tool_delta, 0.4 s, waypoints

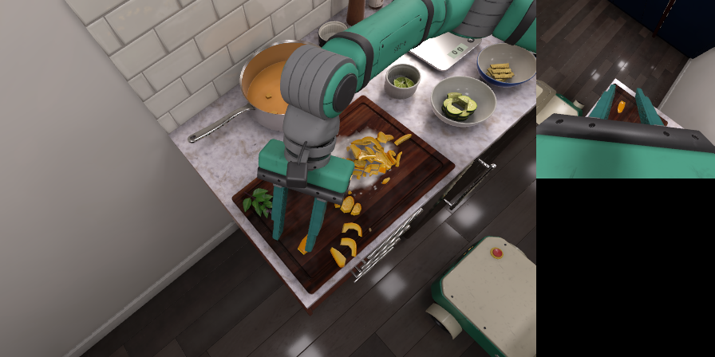R -39 557 156, -19 88 -44, -92 -1 39, 47. Camera 784, -13 89 43, 99 15 0

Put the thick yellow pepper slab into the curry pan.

R406472544486526520500
